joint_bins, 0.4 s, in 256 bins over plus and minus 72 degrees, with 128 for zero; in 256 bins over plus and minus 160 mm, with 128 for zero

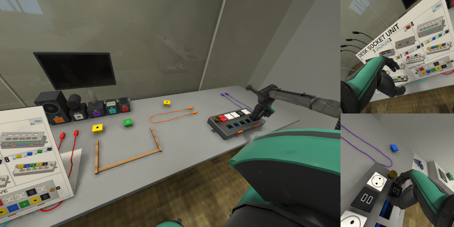R joints 74 104 -87 68 66 -61 81, 244 -831 862, 0 0 -100, -22 -98 0, 40, tips 15 20 124, 23 74 125, 6 75 125, -10 43 56, -22 42 51. L joints 77 97 -57 135 75 -69 43, 422 315 994, -2 1 -100, -100 0 2, 55, tips 15 -12 125, 24 -82 125, 6 -82 125, -10 -40 66, -21 -39 60. Torso joints 217. Base. Head -36 32. Camera 141 -53 1278, 60 -50 -63, -58 -81 9

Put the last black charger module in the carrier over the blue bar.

128 128 128 128 128 128 128 114 126 110 132 128 139 130 129 139 130 128 128 128 128 128 128 128 128 128 128 128 128 128 147 128 128 128 128 128 128 128 128 128 128 128 128 128 128 128 128 128 128 128 128 128
